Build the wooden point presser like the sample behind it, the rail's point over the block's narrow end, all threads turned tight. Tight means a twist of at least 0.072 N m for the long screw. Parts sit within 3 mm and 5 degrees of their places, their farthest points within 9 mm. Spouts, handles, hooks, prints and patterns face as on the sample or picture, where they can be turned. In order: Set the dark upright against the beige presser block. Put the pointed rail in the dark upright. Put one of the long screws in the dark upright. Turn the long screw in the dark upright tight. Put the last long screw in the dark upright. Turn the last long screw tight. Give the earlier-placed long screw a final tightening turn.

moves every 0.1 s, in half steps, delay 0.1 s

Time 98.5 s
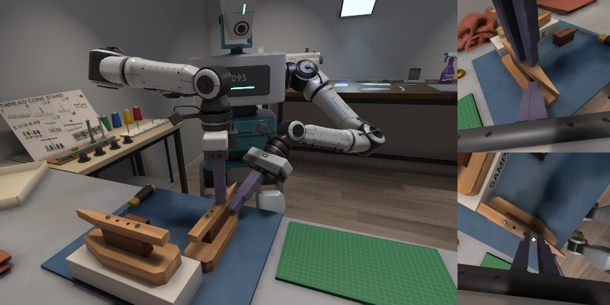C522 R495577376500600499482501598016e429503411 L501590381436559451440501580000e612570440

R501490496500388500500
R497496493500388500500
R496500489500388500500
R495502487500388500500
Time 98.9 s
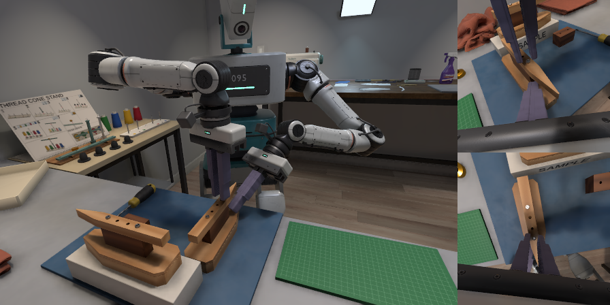C522 R495575375500600499414501551016e428505411 L501590382436559451440501580000e612570440

R493502484500388500500
R492502480500388500500
R491502477500388500500
R493502478500388500500
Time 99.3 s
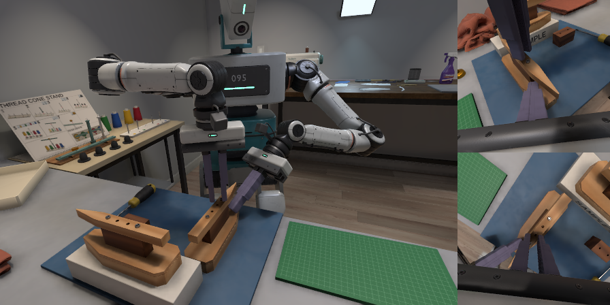C522 R493575372501600499402500480016e428507410 L501590382436559451440501580000e612570440

R491502475500388500500
R489502475500388500500
R489502475500388500500e504500499
R491502475500388500500e507504497
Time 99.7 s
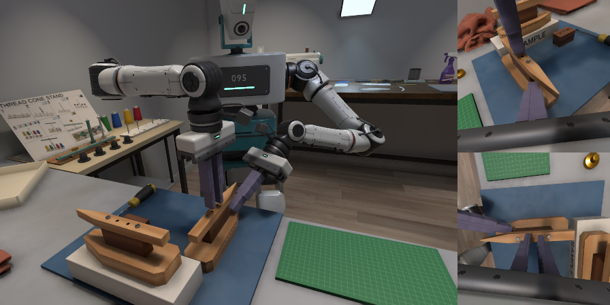C522 R491576367501600500460501409016e429510410 L501590381436559451440501580000e612570440

R491500475500388500500e507506497
R490504479500388500500
R492502480500388500500
R494502482500388500500
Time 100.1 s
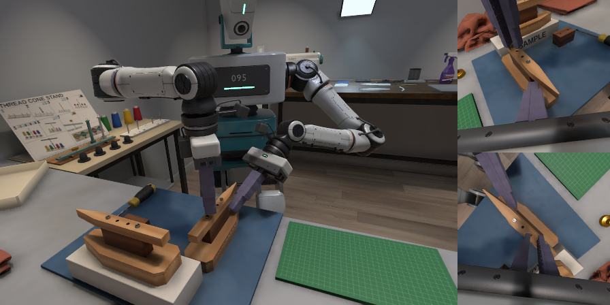C522 R489575363501600501532500405016e430511409 L501590381436559451440501580000e612570440

R495502485500388500500
R494502489500386500500
R495502493500386500500
R499508496500388500500
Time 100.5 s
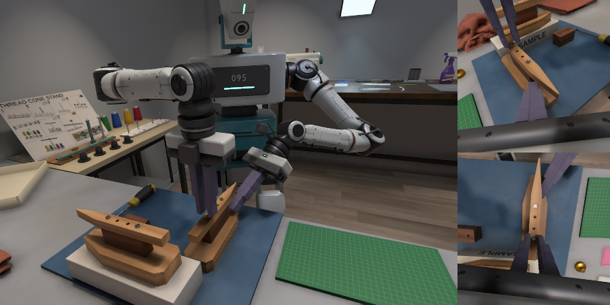C522 R488575360500600501596500472016e432513409 L501590382436559451440501580000e612570440

R500516498500388500500
R500520498500388500500
R498518498500396500484
R498510498500434500500
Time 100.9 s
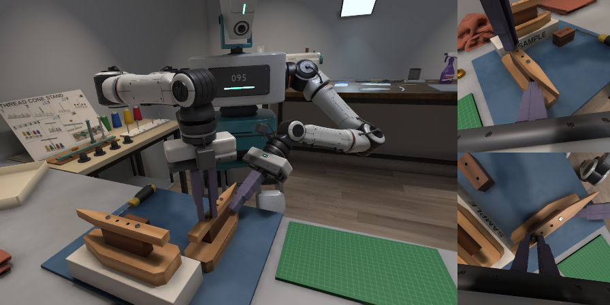C522 R488578360500600501590500543016e432515408 L501590382436559451440501580000e612570440

R500508498500476500500
hold
hold
hold
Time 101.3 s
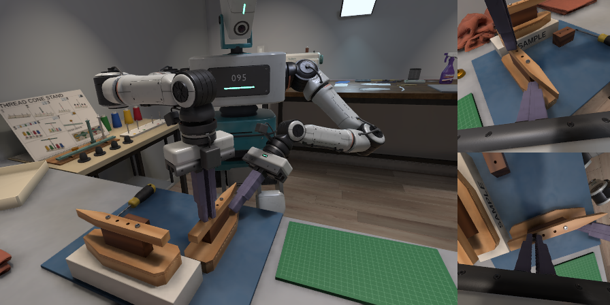C522 R488578360500600500580500561008e431515408 L501590382436559451440501580000e612570440

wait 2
R500508498500550500500
R500508498500600500500
R500508498502618500500e502494500
R500508498502620500500
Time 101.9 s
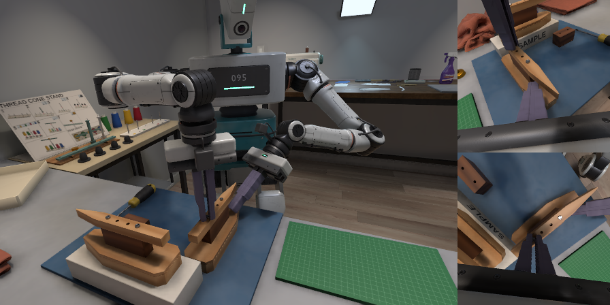C522 R488578360500600500598500518008e431515408 L501590382436559451440501580000e612570440

R500508498502620500500
R500510498502620500500
R500510498502620500500
R500510498502620500500
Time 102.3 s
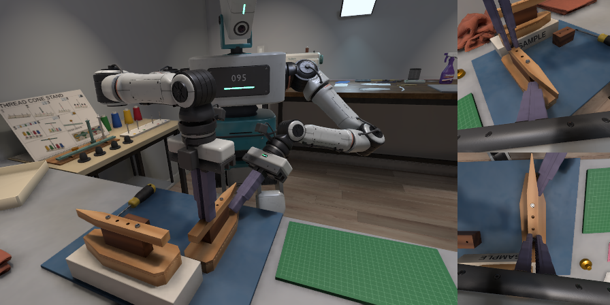C522 R488578360500600500577500436008e431514409 L501590382436559451440501580000e612570440

R500510498502622498500
R500510498502622498500
R500510498502620498500
R500510498500620498500
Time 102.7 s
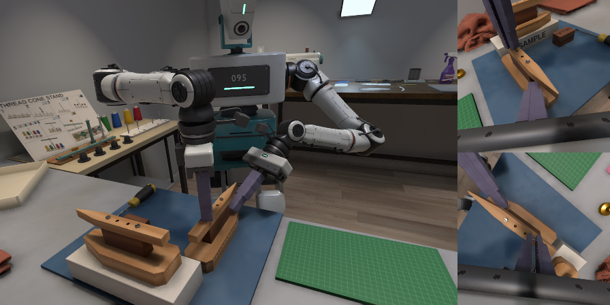C522 R488578360500600500498500400008e431514409 L501590382436559451440501580000e612570440

R500510498500622498500e498490502
R500510498500622498500
R500510498500620498500
R500512498500620500500
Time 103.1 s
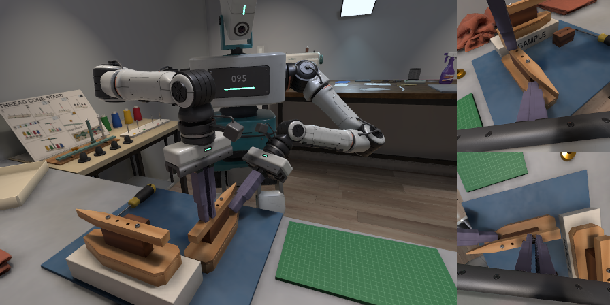C522 R488578360501600500415500447008e431511409 L501590382436559451440501580000e612570440

R500512498500622500500
R500512498500622500500
R500512498500620500500
R500512498500620500500
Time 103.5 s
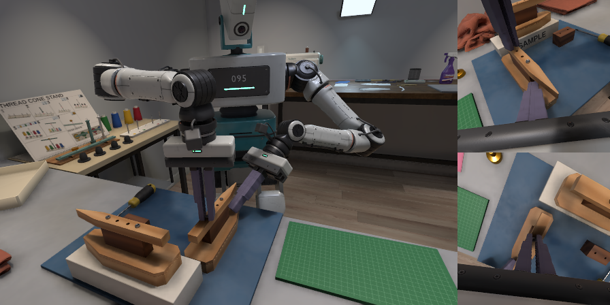C522 R488578360500600499405500532008e431510409 L501590382436559451440501580000e612570440

R500512498500622500500
R500512498500622500500
R500512498500622500500
R500512498500622500500
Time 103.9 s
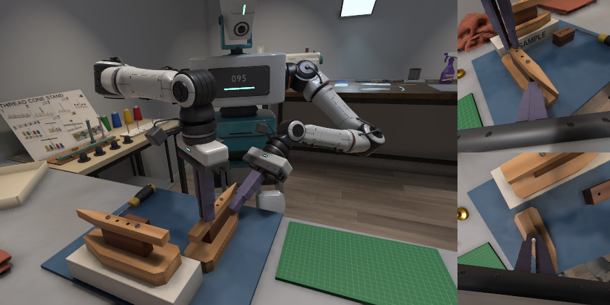C522 R488578360500600500455500589008e432509409 L501590382436559451440501580000e612570440

R500510498500620500500
R500506498500612500514
R500506498500574502500
R500506498500530502500
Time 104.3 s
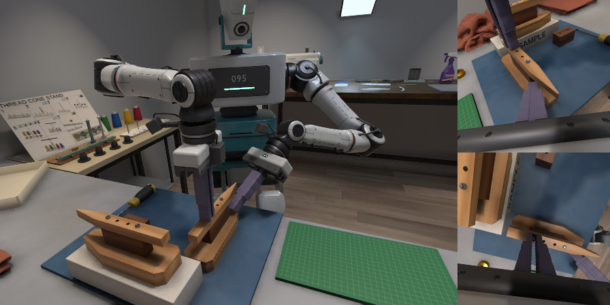C522 R488578360500600500535500594008e432508409 L501590382436559451440501580000e612570440

hold
hold
hold
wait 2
R500500500 L502516500
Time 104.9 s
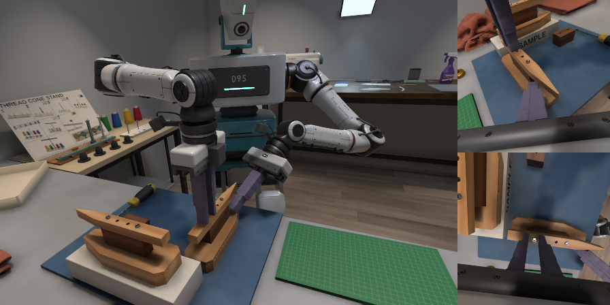C522 R488578359499600499541501591022e432508409 L501590382436559451440501580000e612570440

R498490502 L502506500
R490474506 L506498499
R479462512500502500538e477474511 L516490502502500498500
R467450517e466468517 L530476503
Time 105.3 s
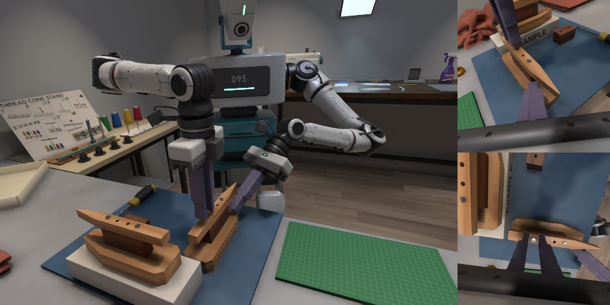C522 R486575360499600500541501591022e431506410 L502590382437561452440500580000e612569439

R458446522e458470522 L541466507500500500540
R456450523 L551458521
R461460520 L554454532500502500500e556456523
R472472516 L547458537
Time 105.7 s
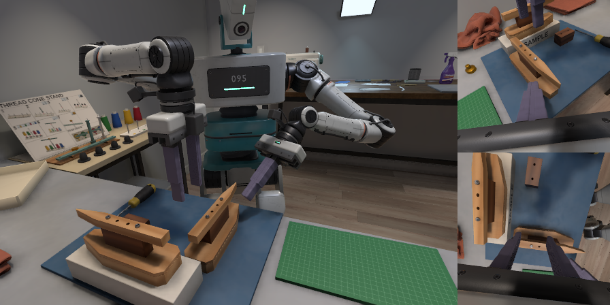C522 R477563365499600499541501591060e423500414 L511581385437561452440500580000e620564442

R481484510 L535466538
R491492504 L521478533
L511486523
R500502500 L504494511500502500500
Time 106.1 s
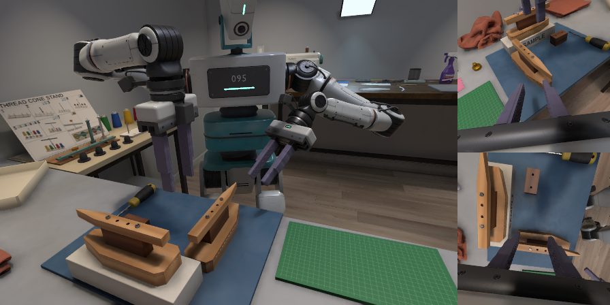C522 R474560367499600500541501591060e418498417 L518575392437561453440500580040e629556447

hold
hold
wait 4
R500500502
hold
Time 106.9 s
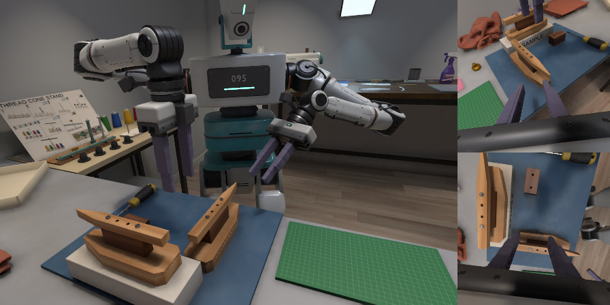C522 R474560367499600500541501591060e419498417 L518574393436561453441500581040e629556447

hold
hold
hold
hold
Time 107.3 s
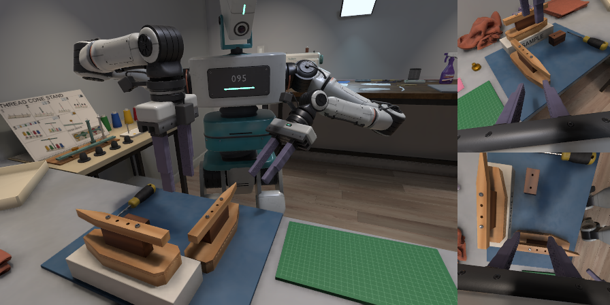C522 R474560367499600500541501591060e418498417 L518574393436561453441500581040e629556447

hold
hold
hold
hold
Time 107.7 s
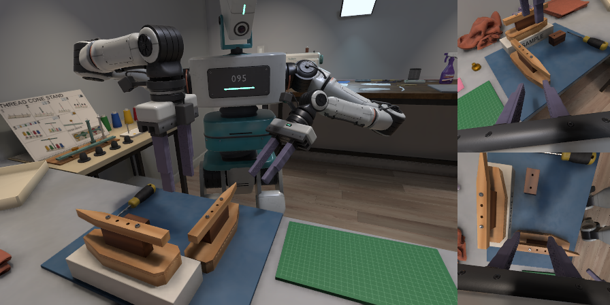C522 R474560367499600500541501591060e418498417 L518574393436561453441500581040e629556447

done
